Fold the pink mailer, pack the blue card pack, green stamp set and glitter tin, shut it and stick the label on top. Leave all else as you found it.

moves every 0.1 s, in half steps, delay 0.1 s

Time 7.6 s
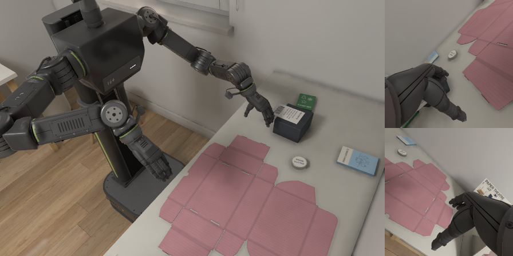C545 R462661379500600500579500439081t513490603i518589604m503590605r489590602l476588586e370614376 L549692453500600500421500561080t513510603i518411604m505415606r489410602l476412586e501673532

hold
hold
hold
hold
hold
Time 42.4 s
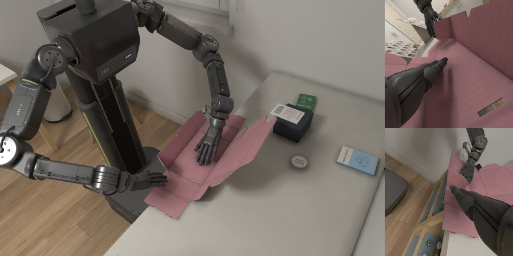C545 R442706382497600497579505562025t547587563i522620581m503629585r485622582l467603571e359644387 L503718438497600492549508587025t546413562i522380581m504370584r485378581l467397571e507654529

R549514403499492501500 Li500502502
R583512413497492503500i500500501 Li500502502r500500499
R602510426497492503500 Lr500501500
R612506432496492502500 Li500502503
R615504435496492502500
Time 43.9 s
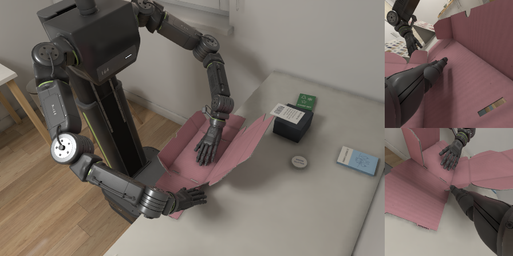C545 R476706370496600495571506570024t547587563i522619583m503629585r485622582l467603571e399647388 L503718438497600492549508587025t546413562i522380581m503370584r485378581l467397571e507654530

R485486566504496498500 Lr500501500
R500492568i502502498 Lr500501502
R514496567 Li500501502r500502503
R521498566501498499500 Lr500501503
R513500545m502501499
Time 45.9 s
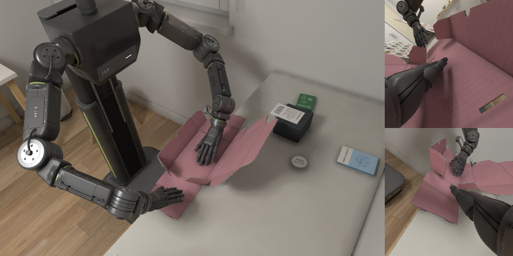C545 R454706371500600498577501564025t547587563i523621581m503629585r485622582l467603571e372646385 L503718437497600492553508585026t546413562i522379581m503370584r485378581l467397571e507654528

R382518565507544490500 L507522504514514494500
R385520568507542490500 L504522504
R391520573507542490500 Li501502502m501528522
R395522580507542490500 L502522507514502494500r501501501
R412518574505538491500 L502522507i501503502
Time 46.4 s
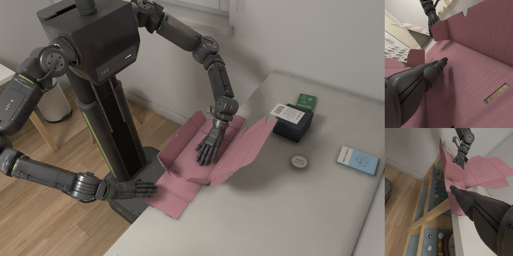C545 R429710386508600500593492535025t547587563i523621581m503629585r485622582l467603571e342631389 L504718437496600492558508581026t546413562i522379581m502370584r485378581l467397571e506654526

R441512554505526494500
R467506532504514496500 Li500503503m502528522
R481504521503510497500 Li500501501
R484506518501508499500 Lr501501502
R484506518501508499500 Lm502528522
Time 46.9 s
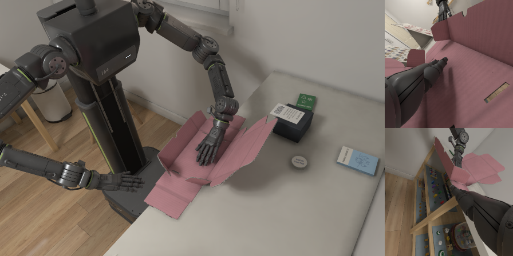C545 R419712395512599501597488521025t547587563i523621581m503629585r485622582l467603571e337622390 L504718437496600493558508581025t546413562i523380580m502370584r485378581l467397571e506654526

R485504516500508500500 Li500501501
R484504518501508499500 Lm503529522
R485504522501508499500e489498506 Li500501502
R485504522501508499500e482504513
R485504519501508499500 Lr500501501
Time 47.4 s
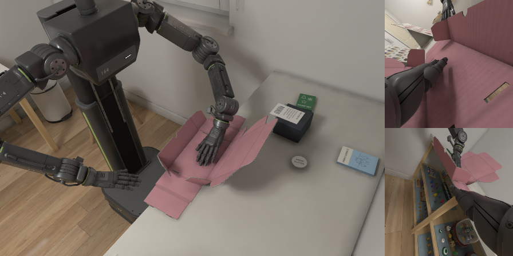C545 R416713399514599502598486515025t547587563i523621581m503629585r485622582l467603571e335621391 L505718437496600493558508581026t546413562i523379581m503370584r486378582l467397571e506654526

R489502509 Li499503504
hold
Lm503529522r500501500
hold
Lr500502501
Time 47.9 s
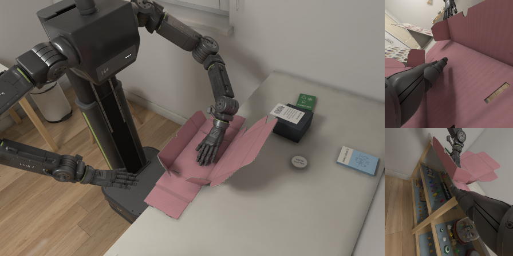C545 R414713400514599502598486513025t547587563i523621581m503629585r485622582l467603571e333622392 L504718437496600493558508581025t546413562i523380582m503370584r485378581l467397571e506654526

R501500499 Li499502503
R508502483496504502500 Lr500501500
R521504454487508505500 Li499502502r500499500
R540504422482514508500e496552516 Lr500499499
R557498403482514511500e506578520 Lm504529522r500501502
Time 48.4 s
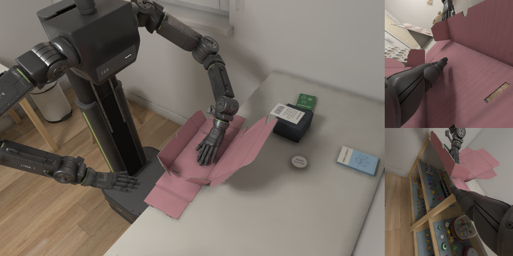C545 R417714393512599496599489509025t547587563i523621581m503629585r485622582l467603571e333626393 L504718437496600493558508581025t546413562i523380582m503370584r485378581l467397571e506654526

R576490404488510510500e522600520 Li499502502r500501501
R595476424499498507500e543612518
R607460455510486501500e566608512 Li499501501r500501501
R611446483517474494500e578592504 Lm504529521r500500501
R599442505517470488500e576568500
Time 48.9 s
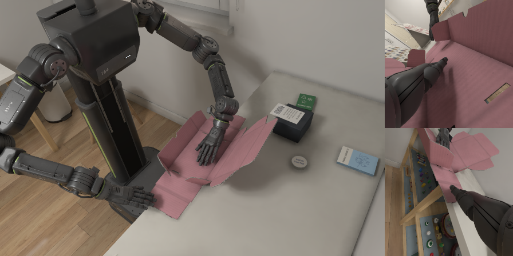C545 R437708378508600496599492512025t547587563i523621581m503629585r485622582l467603571e343648396 L504718437496600492558508581025t546413562i523380583m503370585r485378582l467397571e506654526

R574452511511474488500e559546498 Li499501500
R543470510507484493500 Lr500500499
Li498501499
R504496501501498499500 Li498500499r500499499
Li499500498r500500501
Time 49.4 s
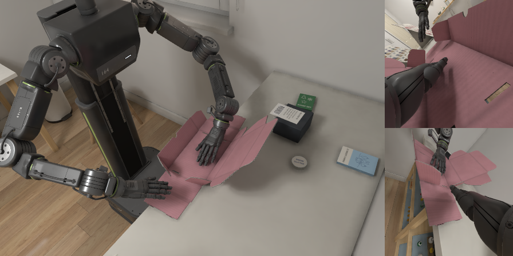C545 R447702379513599503596486524025t547587563i523621581m503629585r485622582l467603571e351654396 L504718437496600492558509581025t546413562i522380583m503370585r485378581l467397571e506654526

Li499499497r500501501
Li499498496m504529521r500501500
R503516500 Li499498495
R507542498 Li499497494
R511564497 Lr499500500
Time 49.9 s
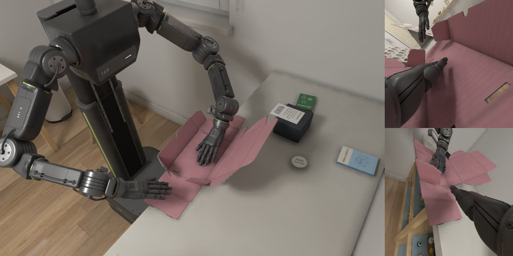C545 R448705379514599504596486524025t547587563i523621581m503629585r485622582l467603571e352655397 L504718437496600492558508581026t546413562i522378579m504370584r486378582l467397571e506654526

R511574494 Li501501501r499499499
R510566495 Li501502504
R506552500 Lr499500498
R501536501 Li500502503r500500499
R497524500499500501500 Li500501501r500500499
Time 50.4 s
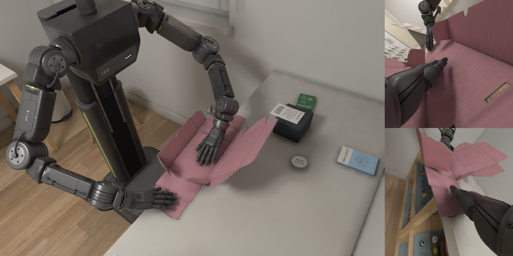C545 R449718378514599504596486524025t547587563i523621581m503629585r485622582l467603571e357661400 L505718437496600492558508581026t546413562i522379580m504370584r485378582l467397571e506654526

R497518500497500503500 Li500501501r500500498
R494516500499502504500i499497503m501498502 Li500501501r499500498
R492516506499504504500i499497503m501497504 Li500501502r499500498
R486514512500506506500i499498502r500498503 Lr499499497
R481512518499510507500 Lr500499497
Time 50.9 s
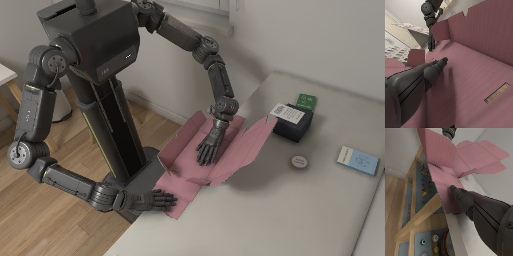C545 R448720379514599503597486522028t547587563i522623578m503634580r484625578l467603571e356662401 L505718437496600492558508581026t546413562i522379581m504370584r485378582l467397571e506654526

R478510523499512507500m501494508r501497504 L499522507i500501501r500498495
R475508526500512506500i501496504m502492509 Lr499498494
R477508528500512506500i502496505m503491510r502496505 Lr499497494
R482510522500508506500i503496505m503491511r503496505 Lr500499497
R488510513500504506500i503495506m504492509r503495506 Lr500501502
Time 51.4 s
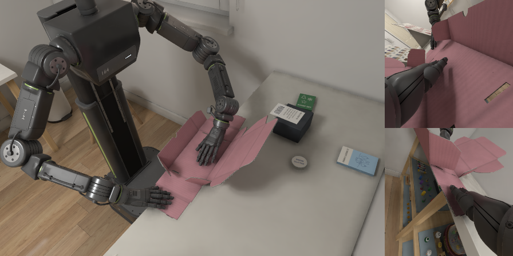C545 R445720383514599501598486512028t547587563i521623578m502633580r483624579l467603571e350661403 L505718437496600493558508581026t546413562i522379581m504370584r485375577l467397571e506654526

R492510509m504492509 Lr500501503
Rm504491510r504495505 Li500502502r500502503
Ri502495506m504491510r504496504 Lr501502503
Rm505491510r504494505
R493512504i502494506m505491511r504495504 L497516506
Ri502494506m505490511r504495503 L494506503511502494500r500501501
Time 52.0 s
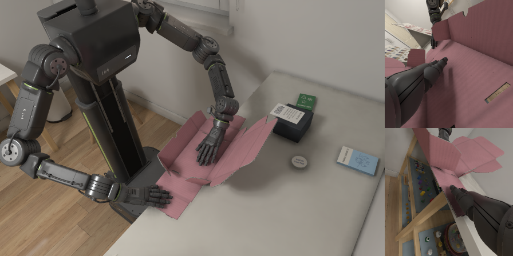C545 R444720384515599501598485510027t547587563i522622580m503632581r485623580l467603571e349660403 L505718437496600493558508581025t546413562i523379581m504370584r485378581l467397571e506654526

R492512509500500508500i503494507m505489512 L494500500510504495500
R488512513500502508500m504487514r502495504 L497498497508506497500i500500501m503528520
R482512522500506508500i502493507 L501502499508510497500i500499499
R478512529500510508500m504486514 L507506498507514496500m503525516
R477512531500512508500r499496505 L510510498507516496500i500499498m502524515
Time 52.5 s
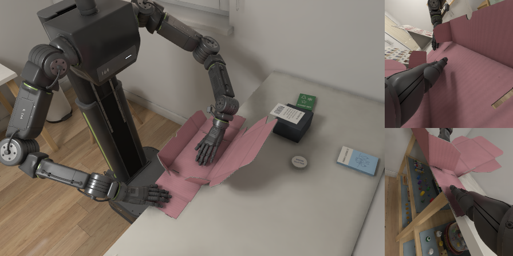C545 R443720386515599501599485507026t547587563i523621581m504631583r488621580l467603571e346660405 L504716436496600493561508579021t546413562i522380583m505377592r485379582l467397571e507653524

R480512528500510508500m503486514 L508510500507514496500i500498497m500523514
R485514519500506508500i501493507m503485514 Li500498497m500520513
Rm503485515r499496505 L504512504507504496500m499518512
Ri500494506m503484515 Lm499517511
Rr499495506 Lm498516511
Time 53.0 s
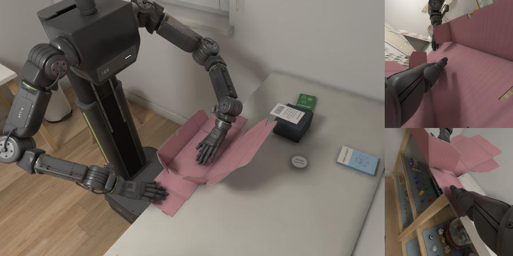C545 R441719389516599500599484500026t547587563i523620581m504631583r486621581l467603571e343660408 L505715435495600493567508574020t546413562i522381584m507378592r485379582l467397571e506653521

Rm503483516 Lm498515510
Ri501494507m503484515 Lm497514510
R500506503500498508500m503483515 L503514503m497515511
R514494502500498506500 L504518504508498494500m497513510
R511476502500496503500m503483515 L506522505m496513510
R495462506500492503500i501495505r500497503 L506526508510498493500m496512510
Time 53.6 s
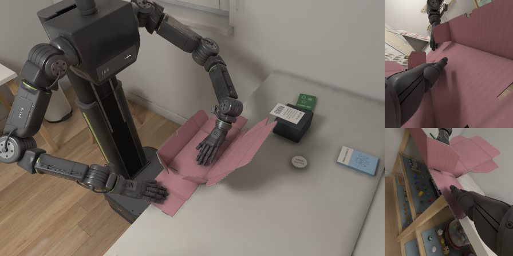C545 R443717389517599500599483500020t547587563i523615587m504624591r485617586l467603571e344661407 L506716435496600494567507574022t546413562i522381584m507374589r485379582l467397571e506653521

R462462511500488503500i500501499m503489509r500503498 L504526507m495511510
R428476518500486503500i499504496m501496503r500504496 Li500499499m494512511
R408492526500486503500m498508494r500504495 Li500499498
R398502531500486503500i499504495m497511491 Lm493514513
R403514528500486503500i500503496m498510491r500502498 Li501500499
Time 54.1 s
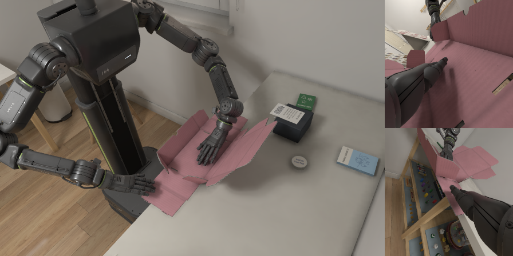C545 R428713394515599501598485509020t547587562i522618584m505621594r485621582l467603571e332645403 L506717436496600494567508574025t546413562i522380582m506370584r485378582l467397571e506654521

R414532521500486503500m499507493e469436493 Li501500498
R448554506500488503500m500505495e490494507 Lm493515514
R488570486500492503500 Li502500498
R531560469501494501500 Li502500498
R561532455 Li502500497
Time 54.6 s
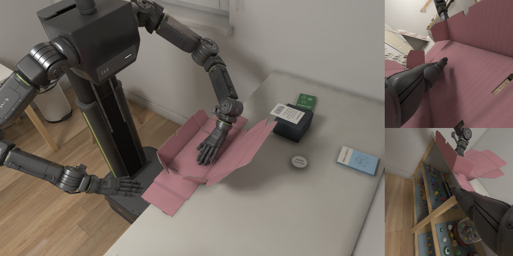C545 R419724394514599502597486517024t547587562i523620581m504628586r485622582l467603571e331645405 L506717436496600494567508574025t546413562i522380582m505370584r485378582l467397571e506654521

R562488462 Lm493516514
R543448480500496500500 Li502501499m492516514
R530424498500492500500 Li500501500
R534420507500486500500 L500516500511498494500i499500502m492517515
R551432509500482500500m499501499 Lm493518516
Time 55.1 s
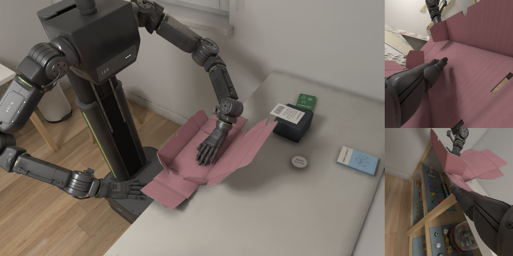C545 R429714390514599503596486522024t547587562i523620581m504628587r485622582l467603571e336646400 L506718436496600494567507573025t546413562i523380580m502370584r485378581l467397571e506654521

R568444509500476500500 L501516501i499501502
R581460504500472500500i500501499 Li500501501m495518516
R589472501500470500500 Li500500501m497518516r501501501
R593482499500466500500 Li500501501m497519516
R595488498500464500500 Li500500501m497519517
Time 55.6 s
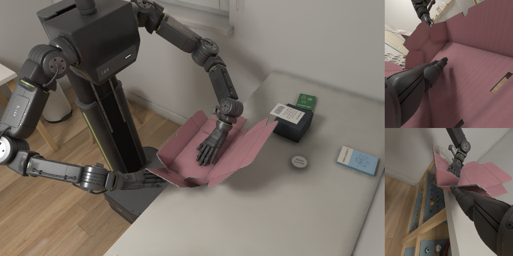C545 R446706391512599506590487542024t547587562i522618584m503629586r485622582l467603571e351654396 L506717436496600494567507573025t546413562i522379581m501370584r485378581l467397571e506654521

R590492512501468499500i500503497m500501499 Li500500499m498519517r500501502
R579498535500478500500i500503497m501501499 Li500500501m498519517
R566508556499488499500i500503497m501500500 Li501500500m498520517
R556520566i500501499m501499501 Lr500500501
R526512540i500499501 Lm498520517
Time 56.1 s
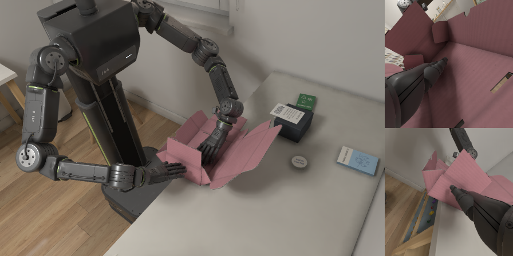C545 R463706398512599508581486556024t547587562i522622580m504626589r485622582l467603571e369661396 L506717436496600494567507574025t546413562i523379581m502370585r485378582l467397571e506654521

R486492495i500499500m500501498 Li500499499m499520517
R449474450499508501500i500499501m501503496 Lr500501501
R425468425499518501500m502503496 Lr500500499
R415476421500528500500m502504494 Lm499521517
R414486425501538501500m500502497
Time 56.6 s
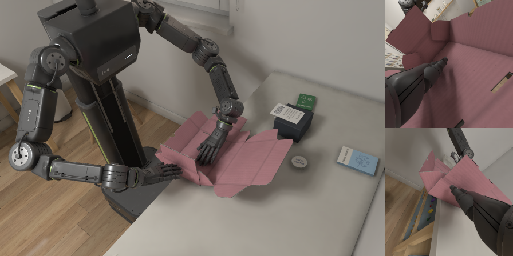C545 R453702389513599507586486549024t547587562i522620581m504628586r485622582l467603571e359656395 L506717436496600494567508574026t546413562i523378580m503371585r486379583l467397571e506654521

R414484431501534501500m500501500 Lm499521517
R414474431499522501500 Lm499521517
R433472446499510501500 Lr499499498
R462482470 Lr499499498
Rm500500499 Lr499499498
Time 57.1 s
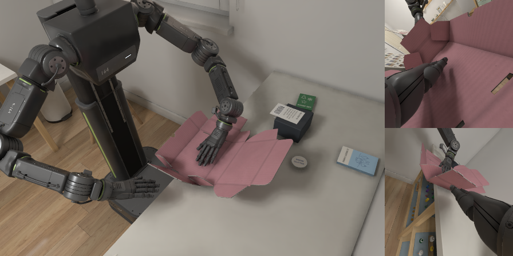C545 R437697376513599505593486534025t547587562i522620582m504629585r485622582l467603571e344645394 L506717436496600494567508574026t546413562i523378580m503371585r486379583l467397571e506654521

R499498499 Lm500521518r499499497
Rm499500500 Lr499499497
Lr499499497
Rm500499501 L496508502508500494500r499498496
L490496496506500497500r499498495e507490493
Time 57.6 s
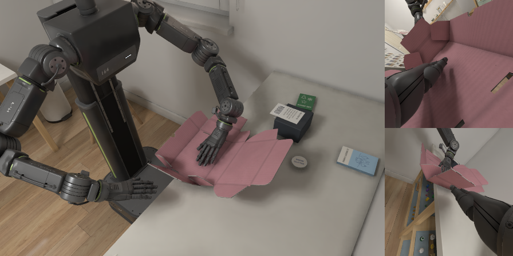C545 R436697376513599505593486534025t547587562i522620582m503629586r485622582l467603571e344644394 L506717436496600493567508574025t546413562i523378580m503371586r485379583l467397571e506654521

R502486504500502500500 L486472498504496498500m500520517r499497494
R502462513500504503500 L488446508501490501500m500520515r500498498
R508432527499510504500 L504442539499484501500m501516511
R516404545499514507500 L526460578496480502500m501502501r500499498
R531406570497516509500 L542486607494478503500m501486490
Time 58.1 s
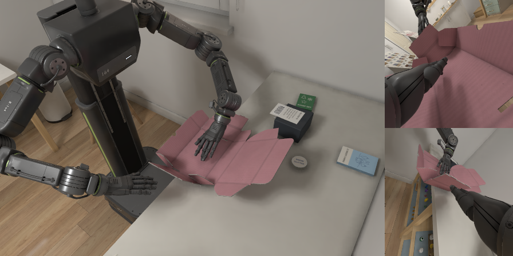C545 R438687379511599504595489529024t547587562i522620582m504628586r485622582l467603571e342638391 L506708440495599491561510579015t546413562i523378580m503392603r485377581l467397571e510650532

R549428592497516509500 L551500618493476504500m500483487r500501500e501486619
R565458607500518508500 L551508618493476504500m500487489r500501502e494482615
R573476612500518508500 L552510617493478504500m500493493
R578486613500518508500 L551510616493478504500m500495494
R579492615499518507500e615580506 L551508616493478504500r501500500
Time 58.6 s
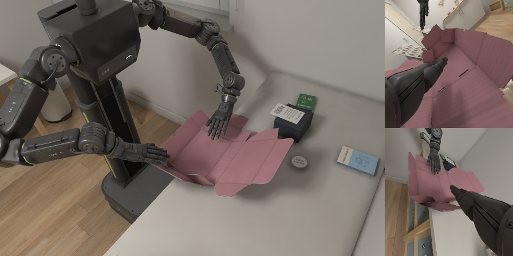C545 R451677401503600502599497517024t547587562i522620582m504628586r485622582l467603571e354646390 L517709466494599484546517587024t546413562i523378580m503373588r485378582l467397571e508646557

R579510606499518507500e618556503 L551508616493478504500r500501500
R578536595499518507500e615536500 L549510614493478504500
R574564577499518507500e602522502 L531510613493478504500
R567584563499518507500e591528514 L504512610493478504500r500501500
R563596550497514506500 L464508603499482501500r500501500
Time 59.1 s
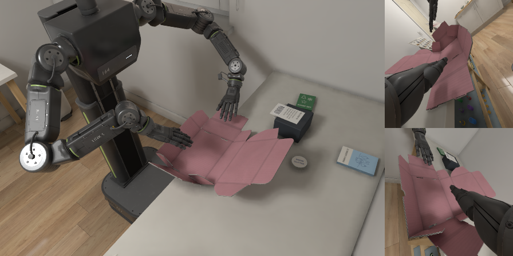C545 R469686421497600500600503502024t547587562i522620582m504628586r485622582l467603571e379656391 L526711491493597477529524593025t546413562i523378580m503372585r485381586l467397571e502640576

R558604543499510504500 L428504592510490498500r500497496
R545610531 L402496581518496495500
R528620517 L394494576521498495500
R510606507e497540541 L391492568524500495500
R500576500 L387494556524500495500
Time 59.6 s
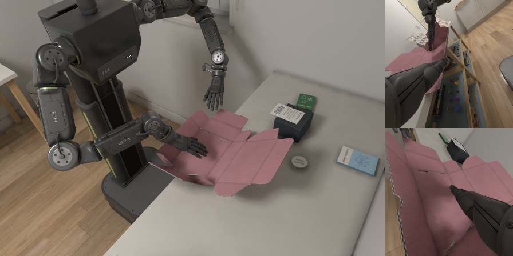C545 R478710428494600500600506498024t547587562i522620582m504628586r485622582l467603571e387666400 L507711510498599488525512596025t546413562i523378580m503372585r485381585l467397571e496624591

R494546497500502500500 L396490521523502496500
R490530499500502503500 L410486474521502498500
R487528499500500506500 L431486442520500496500
R486532498500500508500m500499502 L458490445
R484536496502500513500i500499501 L480492463507498496500
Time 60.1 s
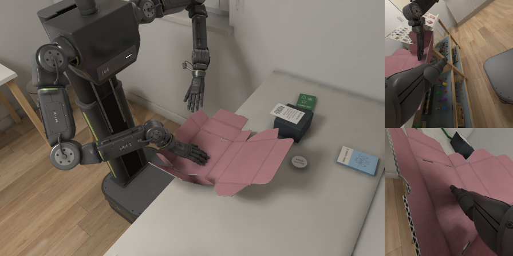C545 R477716428495600500600505498029t547587562i522623578m504634578r485624578l467603571e386668403 L489709507501600504525496597025t546413562i523378580m503372585r485381585l467397571e496625590

R486532498r500497504
Ri500496505m500493509r500497505 Lr500501500
Ri500493509m499491512r500494508 Lr500498497
R494522497r500494508
Ri501492510m500490514r500493510
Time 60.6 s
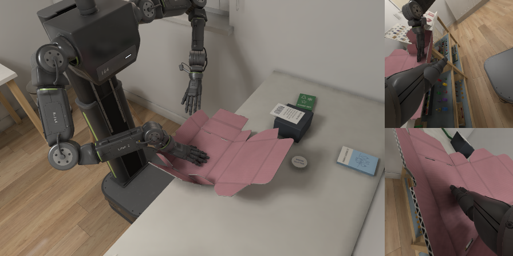C545 R477717428497600499600503498031t547587562i522625575m503636575r485626576l467603571e384668403 L488708505502600505525495597025t546413562i523378580m503372585r486382586l467397571e497627589

Ri501492510m500489515r500493509
Ri501491511m500488515r500492509
Ri501490511m500487516r500492510 Le489512506
Ri501490512m500486517r501491510 L499500499e479522511
Ri501491510m500486517r501491510 Le474528514
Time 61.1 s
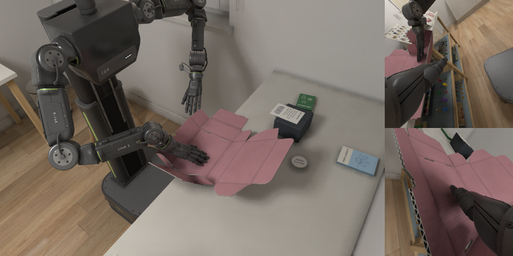C545 R477717428497600499600503498029t547587562i522624577m503635577r485625577l467603571e384668403 L488709505502600505525495597025t546413562i523378580m503372585r486381586l467397571e495629590

Ri501490511m500485517r501490510 Le471530514
Ri501489512m500484518r501489511 L501500499e465536514
Rm500483519r501490510 Le457546514
Ri501488512m500482519r501490510 Le447556513
Rm500480520 L500500497e435566511
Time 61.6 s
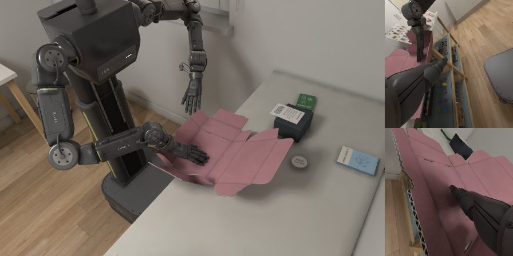C545 R477717428498600499600502498028t547587562i522622579m503634579r485623579l467603571e384668403 L488709506502600505525495597025t546413562i523378580m503372585r486381585l467397571e487638593

Rm500479521 Le425574507
Ri501488511m500478521 L501500499e441558502
Ri501488511m500477521r501491510 Le467532500
Ri501488511m501476521
Rm501475522r501490510
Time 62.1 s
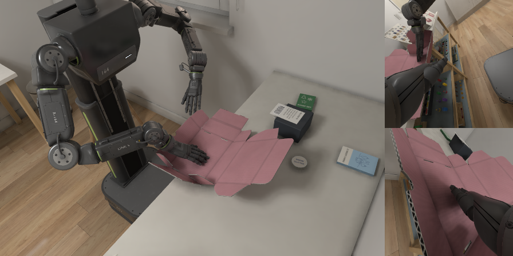C545 R478716428498600499600502498026t547587562i522621581m503632582r485622581l467603571e384668403 L488709506502600505525495597025t546413562i523378580m503372585r486381585l467397571e476648594

Ri501488511m501474522r501489511
Rm500473522
Ri501488511 L505500494
R486530498502500521500m500472522 L522500485
R487526496502500518500m501472522 L539500473
R489524498m501471522 L551500466r500501500l499501501
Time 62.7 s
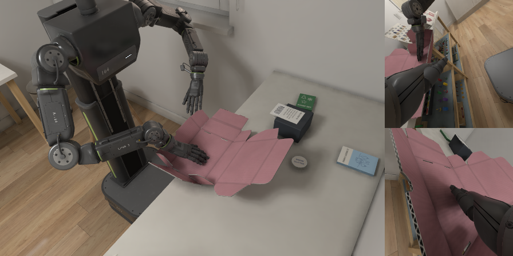C545 R478716428499600499600501497024t547587562i522618584m502629585r484619584l467603571e385668403 L492708504503600503525496597025t546413562i523378580m503372585r486381585l471395569e477649593

R490522496i501490509 L555504458r500498497l497501501
Rr503491508 L554506454l497503504
Ri502493506r503492507 L545502452l497505507
R489526498503500517500i501494506m502473519 L532494448510502504500l499507510
Rr502493506 L518486446
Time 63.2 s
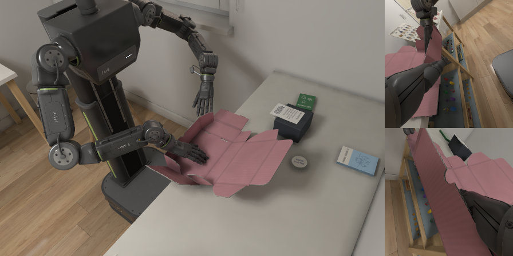C545 R478715427499600499600501497022t547587562i523616586m503628587r485618586l467603571e385668403 L502707495502600502525497597025t546413562i523378580m503372585r486381586l464393567e483656584

Rr502494505 L505482442l502506507
Rr502495504 L496482442r499497496l501502503
Ri500495504r502496503 L490486447l501499499
Ri500496503m502475518r502497503 L493490466m499496496l501498498
Rr502499501 L514494508i500498498m500495495l501499499
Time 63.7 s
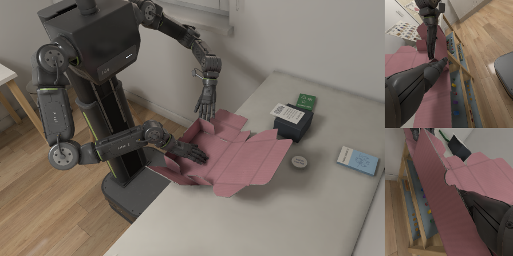C545 R478715427499600499600501497021t547587562i522615587m503626588r485617587l467603571e384668403 L502704485502600505525494597021t546413562i523383586m503375589r485381585l466398574e486662573

Ri501498502r502500500 L537496548i500496495m500495495l501501500
Ri501498502m503476518r502499501 L555498576i499496495e499452557
Ri500499501m502477518r501500500 L565502580i500499498m500498498e500454550
Ri500499500m502477518r501500500 L579512562i500501500m500500501r500501500l499497496e505472521
Ri501500500m502478518r501501499 L592522533i500501501r500498497
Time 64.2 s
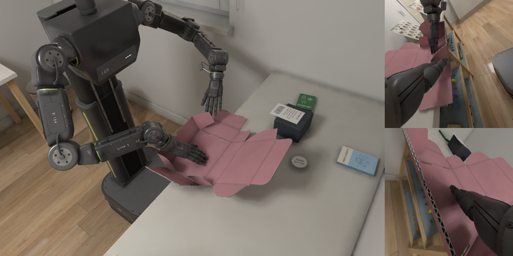C545 R478715427499600499600501497023t547587562i522617585m503628586r486619585l467603571e384668403 L513704498501600505525495597026t546413562i522379581m503370584r485381586l468401576e487654582

Ri501501499m502477518r501501499 L602524496501498499500
Rm502478518r501501499 L602520464m500501501
Ri501502498m503476518r501501499 L600514440e553520407
Ri501502498r500501499 L598508427501498499500e560510397
Ri500502498m503477518r500502498 L598506421503498497500e563494394
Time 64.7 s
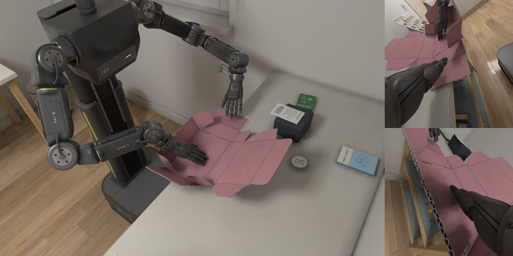C545 R478715427499600499600501497024t547587562i523620582m503629585r486621583l467603571e384668403 L536708491501600506524494597025t546413562i522380581m503371586r486381586l467399574e496658566

Ri500501498 L595504422503496497500e560488389
Ri499501499r499501499 L589504422e550484385
Rr499500500 L569504425
L530504430500504497500
Rm503476519 L492502438499506499500l500501500
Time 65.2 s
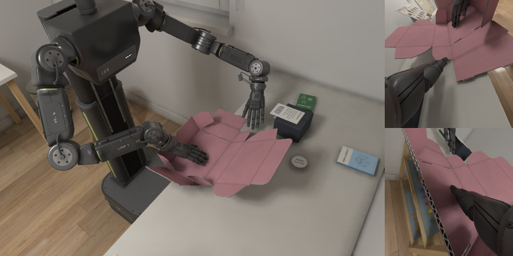C545 R478715427499600499600501497025t547587562i522621581m503629585r485622582l467603571e384668403 L553709475501600507523493597025t546413562i522380581m503371586r486381585l467398574e506655542

L464496453499508499500l500498498
L451490468499510499500
L441484484500512500500i504494494e495502528
Rm506476518 L435482491499512501500i509490492m503499499l500500499e500494541
Rm507477518 L427482490499514501500i511487489l500500499
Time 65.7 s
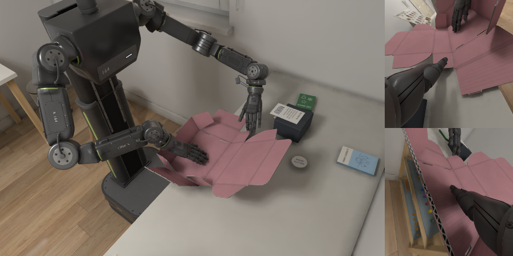C545 R478715428499600499600501496024t547587562i522621581m499627587r485622582l467603571e384668403 L545706470502600505527495596017t546413562i510394593m496371585r486381585l467397572e505655545

Rm507478517 L427486479500516503500i514484487m509499499
Rm511479516 L431490463501518501500i515481484m511499500
Rm515480516 L437498450504516501500i513480483m512501501
Rm517480516 L451498444503514500500i509486482m504502502
Rm516480516 L467494462500510500500i505491486m499501502
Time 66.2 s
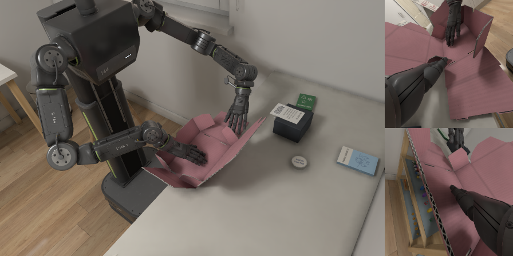C545 R477715426500600499600500495024t547587562i522621581m497627587r485622582l467603571e383669403 L531703463502600504536496593026t546413562i527378579m507371585r486381585l467397571e504657545

Rm516481515 L496496502499508501500i499497496m497500500
Rm516481515 L526498543i494503505e511478529
Rm517481515 L547500573i494506509r500501500e515468549
Rm514481516 L556500587i496505507r500498497e512468555
Rm515480516 L559500593
